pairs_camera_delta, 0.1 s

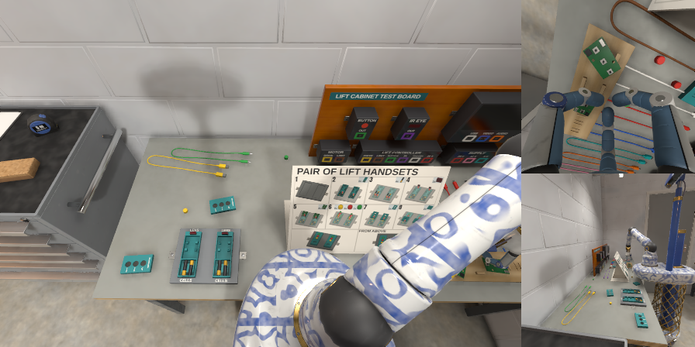R 641 221 720, -1 58 82, 12 -81 58, 14, tips 0 -15 133, 13 8 133, -13 7 133. Base. Camera 793, 0 -58 -82

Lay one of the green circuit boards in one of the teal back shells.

position x=+45 y=+24 z=+13 rotation rx=+0.5 ry=+0.7 rz=+0.1 thumb thumb_x=+0 thumb_y=+0 thumb_z=+0 index index_x=+0 index_y=+0 index_z=+0 middle middle_x=+0 middle_y=+0 middle_z=+0 | base forward=+0 left=+0 turn_left=+0.0
